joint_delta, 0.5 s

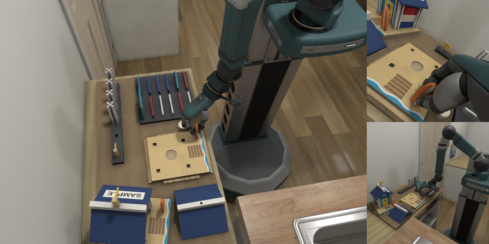R joints 68 47 132 -39 22, 249 -402 940, 24 1 -97, 7 -100 1, 3, tips 15 36 124, 21 55 125, 4 54 126. Torso joints 807. Base. Camera 733 -542 1741, -54 11 -83, 19 98 1

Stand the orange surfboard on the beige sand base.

R497512495494499497t500505499i500498499m500498498 B500500500
